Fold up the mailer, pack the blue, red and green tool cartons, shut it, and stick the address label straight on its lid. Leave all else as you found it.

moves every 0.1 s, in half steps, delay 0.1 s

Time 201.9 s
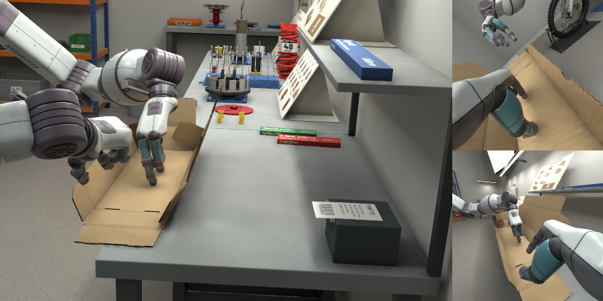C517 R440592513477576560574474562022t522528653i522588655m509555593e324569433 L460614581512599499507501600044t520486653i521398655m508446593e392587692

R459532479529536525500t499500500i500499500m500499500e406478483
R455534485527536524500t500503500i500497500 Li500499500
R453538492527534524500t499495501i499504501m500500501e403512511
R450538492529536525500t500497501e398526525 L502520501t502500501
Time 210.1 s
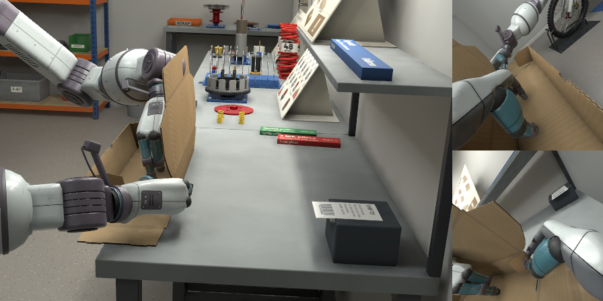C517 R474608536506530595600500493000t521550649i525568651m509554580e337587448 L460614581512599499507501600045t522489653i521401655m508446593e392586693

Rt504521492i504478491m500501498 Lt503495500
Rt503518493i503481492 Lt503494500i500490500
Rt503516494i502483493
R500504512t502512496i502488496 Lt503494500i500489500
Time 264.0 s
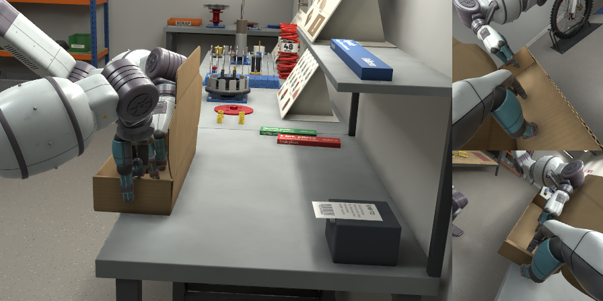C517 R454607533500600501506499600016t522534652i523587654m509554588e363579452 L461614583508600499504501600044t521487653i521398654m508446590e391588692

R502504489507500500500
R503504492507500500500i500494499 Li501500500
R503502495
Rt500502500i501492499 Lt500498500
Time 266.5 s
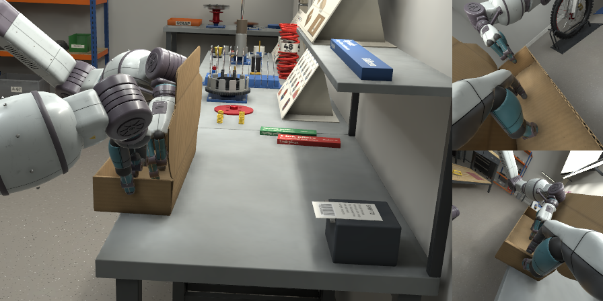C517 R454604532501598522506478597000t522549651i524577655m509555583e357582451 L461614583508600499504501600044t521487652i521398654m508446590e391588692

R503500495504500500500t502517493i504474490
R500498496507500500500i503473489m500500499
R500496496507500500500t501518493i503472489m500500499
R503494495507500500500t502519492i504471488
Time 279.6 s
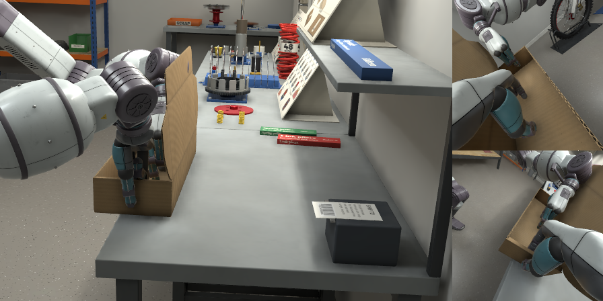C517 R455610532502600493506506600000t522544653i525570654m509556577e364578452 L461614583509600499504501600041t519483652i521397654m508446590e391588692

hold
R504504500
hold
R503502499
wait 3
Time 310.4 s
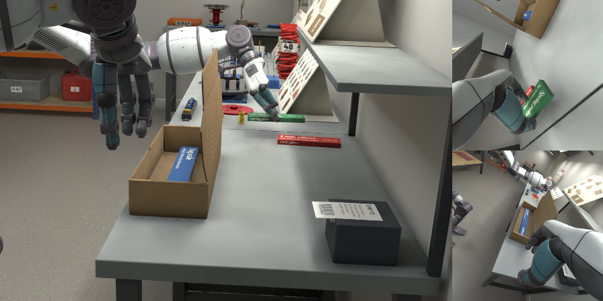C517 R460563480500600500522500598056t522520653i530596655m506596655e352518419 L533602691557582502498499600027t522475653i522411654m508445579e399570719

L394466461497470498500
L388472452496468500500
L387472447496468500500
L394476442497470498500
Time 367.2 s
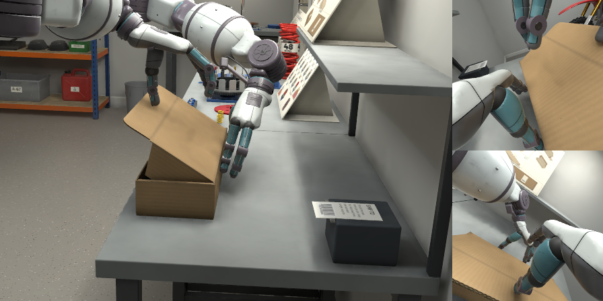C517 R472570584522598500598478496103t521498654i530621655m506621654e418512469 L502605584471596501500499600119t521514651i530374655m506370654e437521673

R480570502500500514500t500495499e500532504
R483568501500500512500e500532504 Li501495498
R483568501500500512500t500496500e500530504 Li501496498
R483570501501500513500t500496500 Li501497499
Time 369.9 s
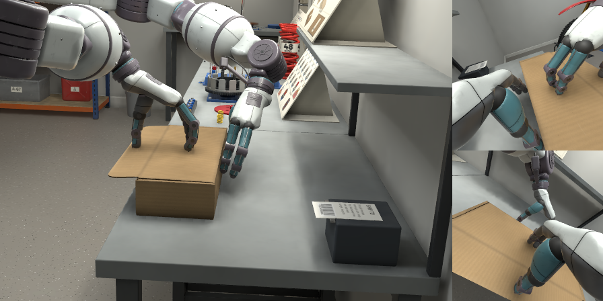C517 R463596584504600500600496496101t521497654i530620655m506618654e418526471 L502605583471596501500499600119t521514651i529378655m506370654e437521673

Rt501500500 Li501505501
Rt500499500i500501500 Li500505501
Li500504501
Rm500502500 Li500504501
hold
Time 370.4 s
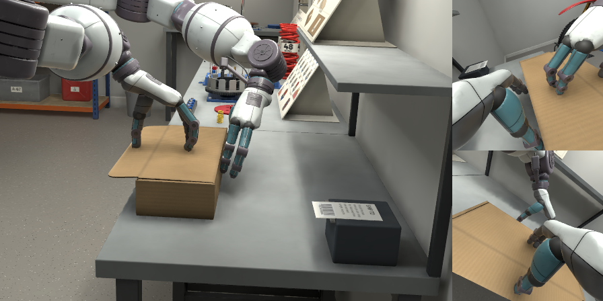C517 R463596584504600500600496496101t521497654i530620655m506618654e418526471 L502605583471596501500499600117t521514651i529382656m506370654e437521673

Li501501500
Li501500500
hold
Ri500501500
hold
Li501500500
hold
Li501499500
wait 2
Li501498500
hold
Li501497499
Li501496499
hold
Li501497499
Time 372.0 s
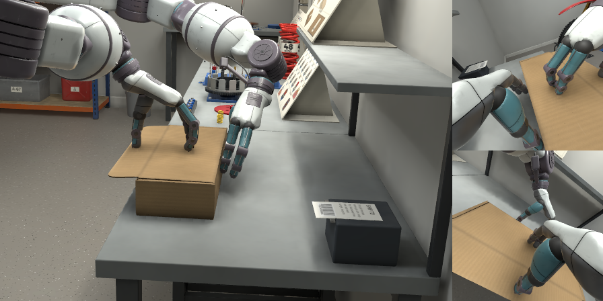C517 R463596584503600500600497496102t521497654i530621655m506618654e418526471 L502605583471596501500499600118t521514651i530381656m506370654e437521673

hold
Li501499500
hold
hold
Li500501500
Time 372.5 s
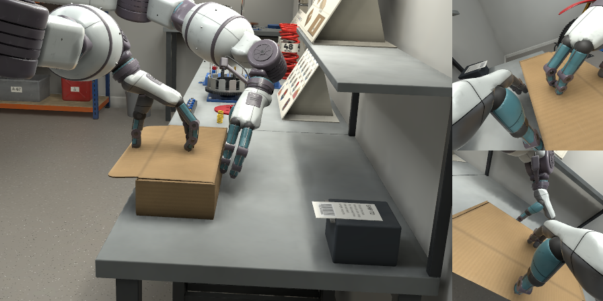C517 R463596584503600500600497496102t521497654i530621655m506618654e418526471 L502605583471596501500499600119t521514651i530379656m506370654e437521673

hold
hold
Li501501500
Li501502501
Li501503501
Li500502501
Li501500500
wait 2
Li500499499
hold
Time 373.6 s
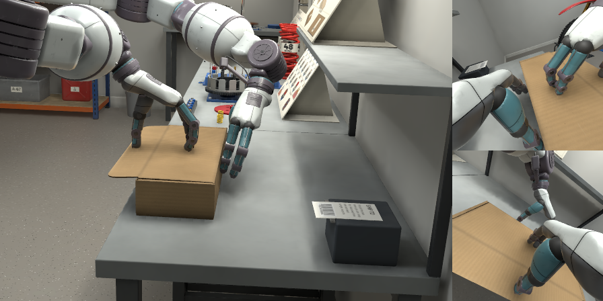C517 R463596584503600500600497496102t521497654i530621655m506619654e418526471 L502605583471596501500499600119t521514651i530380656m506370654e437521673

Li500501500
Li501500500
Li501501500
Li501502500
Li500502501
R498514499499500490500 Li500503501
R492524497499502476500e497520501 Li500504501
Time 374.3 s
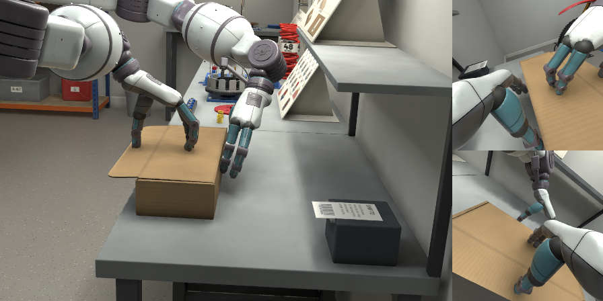C517 R463596584503600500600497496102t521497654i530621655m506619654e418526471 L502605583471596501500499600119t521514651i530380655m506370654e437521673

R488530497497502467500i500499500
R485534498496500465500t500502500i500498500
R482538498496500465500 L502502501
R479540499498500466500t500499500e496544514
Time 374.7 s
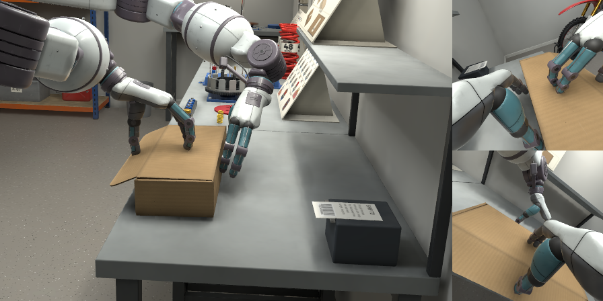C517 R462599584522597499597478496101t521499654i530620655m506621654e417530471 L501605583471596501500499600117t521514651i529383656m506370654e437521673

R477538499498500466500e496544517
R474536500496500465500t501499500i500499500e497548519
R474536500496500465500i500499500e498550522
R480532502498500466500t501505501i500496501m500492501e499546523
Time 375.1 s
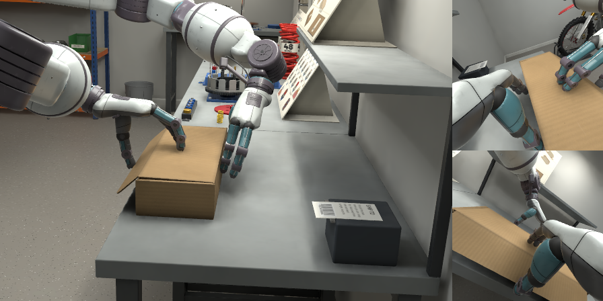C517 R458604584544590498590456496109t521494653i530622654m506624654e416538474 L502605583471596501500499600117t521514651i529384656m506370654e437521673

R485522502500500478500t500506501i500493502m500491501e500530519 Li501500500
Rt500498500i500497501m500496501
Rt500496499i500496501m500495500
Ri500495501m500494501
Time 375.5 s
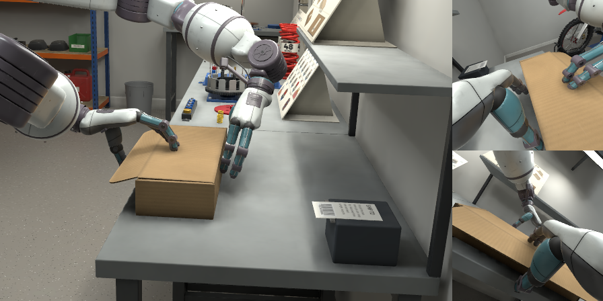C517 R456607584559581498581441496105t522499654i530624654m506625654e416544477 L502605583471596501500499600117t521514651i530384656m506370654e437521673

Ri500494501
Ri500493501m500492501
Ri500492501m500491500
hold
Ri500492501m501490500 Li501499500
Ri500492502m501490501
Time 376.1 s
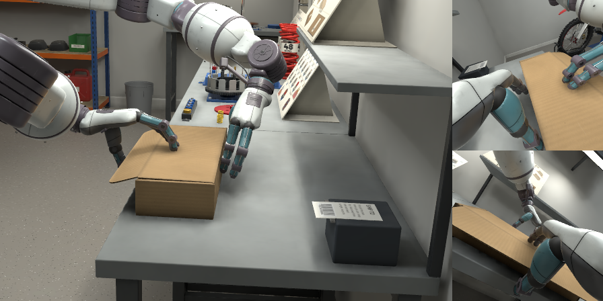C517 R456606584559580497580441496108t521495653i530623654m506623654e416544477 L502605583471596501500499600117t521514651i530383656m506370654e437521673

Ri500491502m501490501
Rm500489501
Ri500491502
Rm500489501
Ri500491502m500489501
Rm500489501 Li500499500
Rm500488500
Ri500491501
hold
hold
Li500499500
hold
Rm500488501 Li500499500
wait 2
Ri500492502 Li501498499
hold
Li501498500
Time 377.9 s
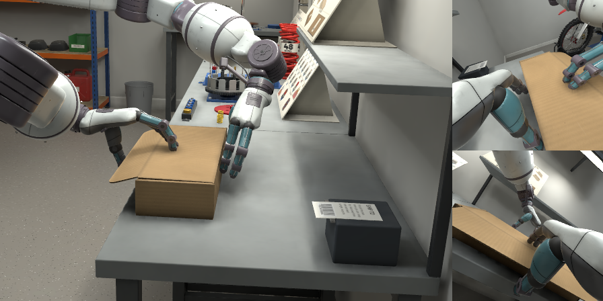C517 R456606584560580497580440496106t521495653i530620655m506622655e417544477 L502605583471596501500499600118t521514651i529382656m506370654e437521673

Rm501488500 Li500501501
R507508500501500503500
R520506498 Li500499499
R527502498499500502500 Li501497499
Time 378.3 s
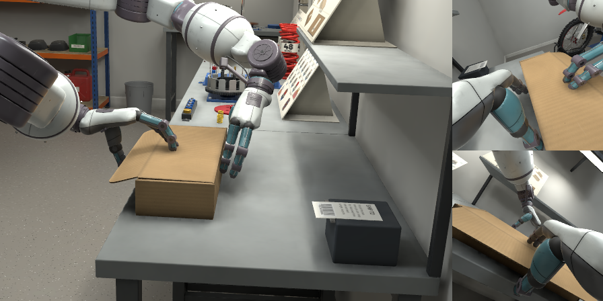C517 R456606584560580497580440496104t521495653i530619655m506620655e417544477 L502605583471596501500499600118t521514651i529381656m506370654e437521673

R530502498499500502500i500497500m500493500
R532498499i500500499m500497500e504484498
R532492499501500503500i500502499m500500501e505480496
R533482497501500506500t500505502i500503500m500502501e504474490 Lt503500500i502500500
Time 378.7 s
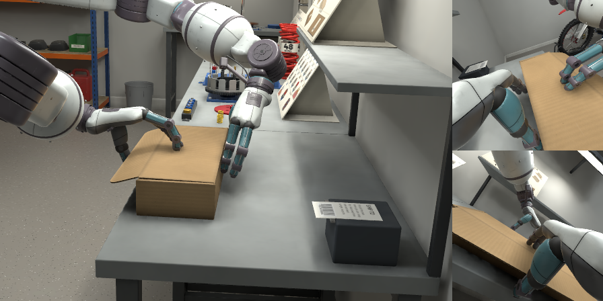C517 R460605584561579497579438497102t522491652i530614656m506613654e417543477 L502605583471596501500499600118t519514651i528379656m506370654e437521673

R533472497502500511500t500508502i500504500m500503501e502468485
R534468495502500515500t500511503i500503500m500503501 Lt506500500i504501500
R534470495502500520500t500514503i500503499m500503500 Lt508501500i505502501
R537470495502502527500t500514503 Li505503501
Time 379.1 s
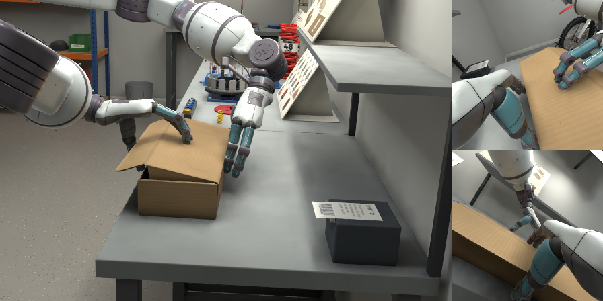C517 R464600584557582498582443497110t521488651i530619655m506618655e418538475 L503605583471596501499498600118t516513651i526379655m506370654e437521672

R538470496504502535500t500514503m499500500e502452485 Lt510501501i506504502
R538472496504500535500t500513503m500499501e502448485 Lt511500500i506503501
R541478495502500530500t500513503m500497501e502456489 Lt513499500i507502501
R544490495502502523500t500512503i500496501e502472494 Lt513498500i507501500
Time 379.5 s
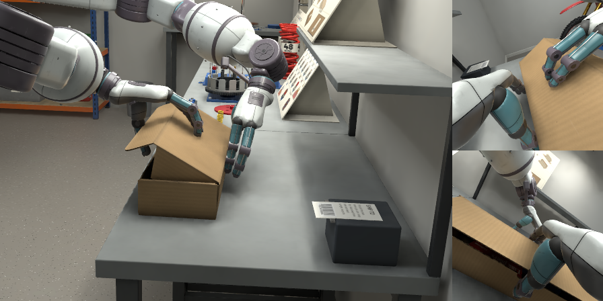C517 R469594584541591498591459496111t521493653i530624654m505624654e418529472 L503605583471596501499499600118t516514651i526380656m506370654e437521672

R545500496t500511502m500494500e503484499 Lt512496502i508502501
R540506497501500506500i500495502m500494501 Lt511496502
R533508497501500498500t501506501i500496501m500495501 Lt510496501
R528510497500500493500t501502500i500499500 Lt511497500
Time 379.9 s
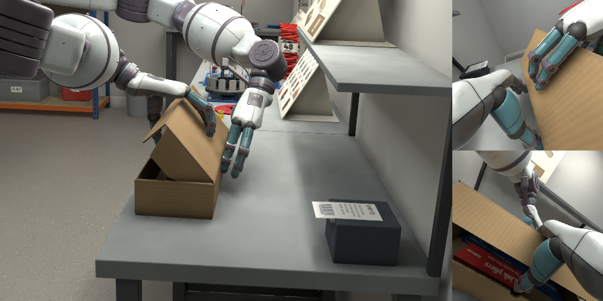C517 R476592583533594498594467496099t521501655i530621655m506620655e419525472 L502605583471596501500499600118t523513651i532379656m506370654e437521673

R525512497499500490500t501500500i500501499m500501499 Lt511498500i502502500
R518508497501500491500t501499500m500503499 Lt508498500i501502500
R511504498500502496500t500499500 Lt506498500
Rt500499500i500501500 Lt504498501i500503501
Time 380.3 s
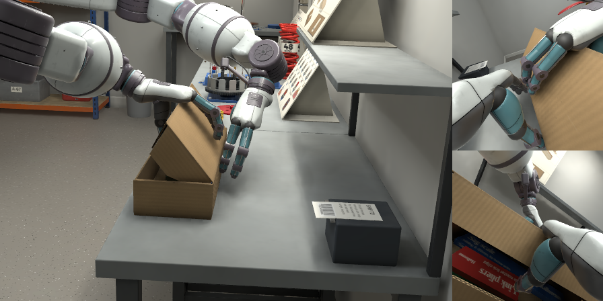C517 R480594583539592499592461496100t522500654i530620654m506620654e418528472 L502605583471596501501499600116t527511651i533380656m506370654e437521672

Rt500499500 Lt503498500i499504501
Rt500499500 Lt501498500i498503501
R503500499t500499500 Li498502500
R494494501t500499500 Lt500498501i499500500
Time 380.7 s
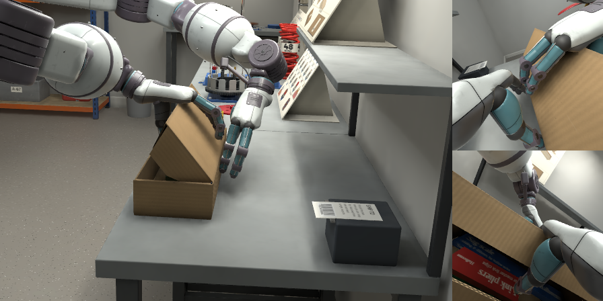C517 R480594583539592498592461496104t521496654i530621654m506621654e418528472 L502605583471596501501499600114t525511651i531382656m506370654e437521672

R483484501e501490498
R474478500499500497500t501500500e500486496 Li499500500
R468476501499500494500t501500500e501490498 Lt503499500i499499499
R466476502499500490500e500498500 Lt504499500i500498500
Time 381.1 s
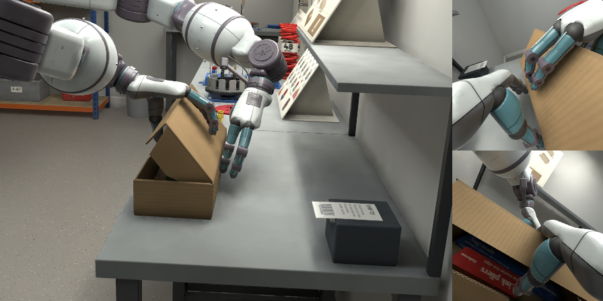C517 R476591583540592498592460496105t522495654i530621654m506621654e418526472 L502605583471596502501499600114t524510652i530382656m506370654e437521672

R460478503499500487500e500504500 Lt503499500i500492498
R457476504500500486500e501504503 Lt503498501i500491498
R456474503500502486500i500499500e502502504 Li500492498
R456468503498502489500t500501500 Lt501498500
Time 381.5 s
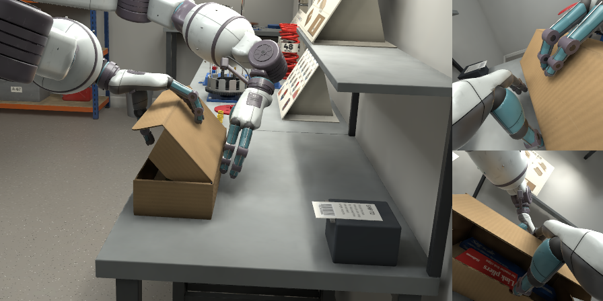C517 R468586583548588498588452496106t522495653i530621654m506621654e418527471 L502605583471596502501499600118t525510652i530373654m506370654e437521673

R456464503498500492500t499500500i500498500m500499500
R457458504t500501500
R463454502499500502500t500505501i500496501m500498500e506478502 Lt502499500
R476454501500500507500t500517502i500488502m500494501e504472500
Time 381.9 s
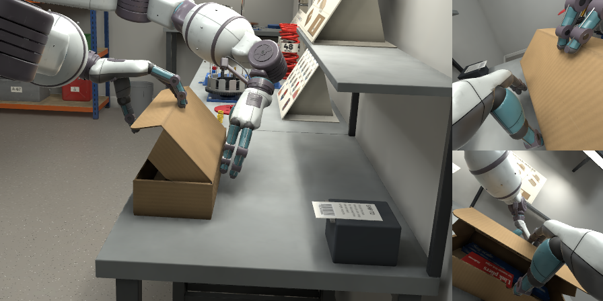C517 R459578584552585498585448496103t522496654i530619654m506620654e418526472 L502605583471596502501499600118t525508652i530370654m506370654e437521672

R490458501500500512500t500526501i500483501m500491500e502470497
R497464501500500514500t501528500i500482501m500490500e500472496 Lt501499501
R502466501499500516500t500487498i500508499m500500499e500474496
R504466500502500515500t499481498i500510499m500501500e499472494
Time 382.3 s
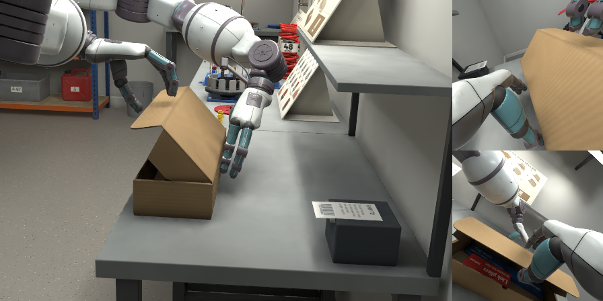C517 R457570584545589498589455496062t522523655i530601656m506610654e419520471 L502605583471596501500499600118t525508652i530370654m506370654e437521673

R510466499502500515500t499486498i500506498m500499500
R515470498500500514500i500500499m500495500
R523474498500500514500t500504500i500497500m500495500 Lt501500500
R527476498500500514500t500502500i500499500m500499500 Lt501500500
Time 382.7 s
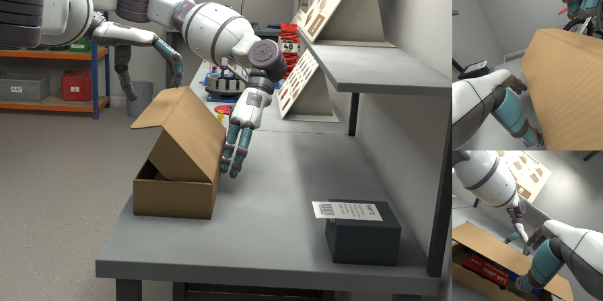C517 R459564584535594498593465496083t521506653i530610655m506609654e419515470 L502605583471596502500499600117t524508652i530370654m506370654e437521673

R530478498501500513500t501512500i500491500m500497500 Lt500499500
R520484498502500508500t500500499i500500499m500499500
Rt500501500i500499500m500498500
R500498500i500501500
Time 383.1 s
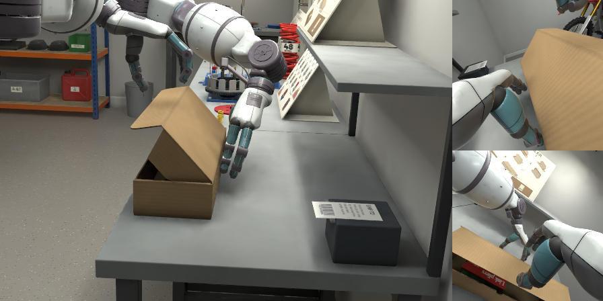C517 R463560584527596499596473496075t522511653i530606654m506606654e418512469 L502605583471596502500499600117t524508652i530370654m506370654e437521673

hold
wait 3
R499500497
Lt499500500
hold
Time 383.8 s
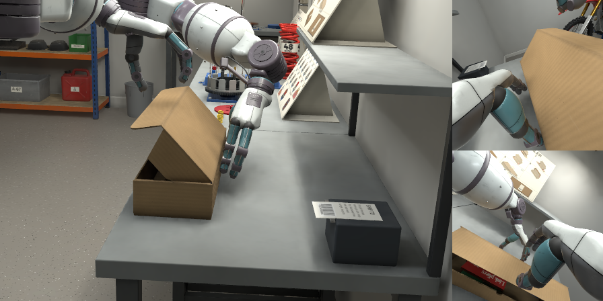C517 R463560583528596499596472496075t522510653i530606654m506606654e418512469 L502605583471596501500499600117t524507652i530370654m506370654e437521673

hold
Lt499504500
Lt499505500
Lt499505500
hold
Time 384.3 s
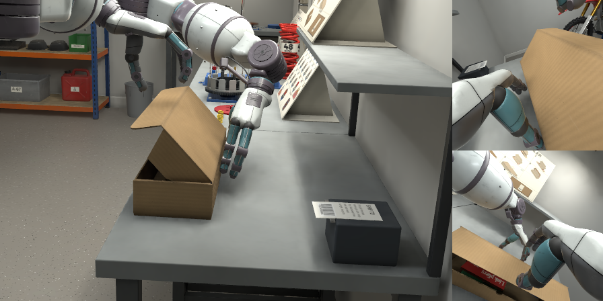C517 R463560583528596499596472496075t522510653i530606654m506606654e418512468 L502605583471596501500499600119t522512652i530370654m506370654e437521673

Lt499501500
R504504500
R521514501499500502500e502500504
R535524501501502503500e503506507
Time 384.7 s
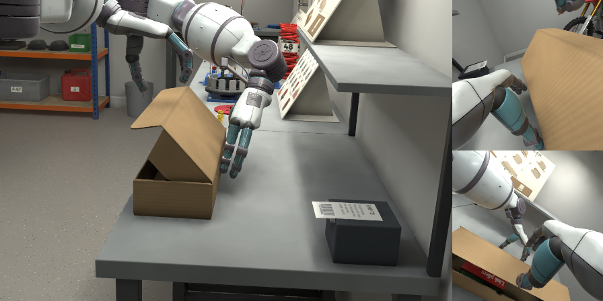C517 R464561583528596499596472496075t522510653i530606654m506606654e418512468 L502605583471596501500499600119t522514652i530370654m506370654e437521673

R542528501501502503500e503510507
R539530499501502503500e502514504
R524530499e501516503
R507532500e500514500
